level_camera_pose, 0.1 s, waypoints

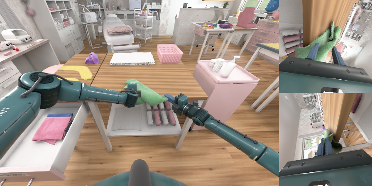R 160 434 484, -58 10 81, 11 99 -5, 3. L -33 441 545, 4 48 88, -2 -88 48, 44. Base. Head 0 40. Camera 1280, 0 64 77, 100 0 0
R540608371442510581511599495003 L492610386504548588498412548044 B500500500 E500500

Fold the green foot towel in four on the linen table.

R540608371442510580510599495000 L492611388505548587498412548045 B501500500 E498500
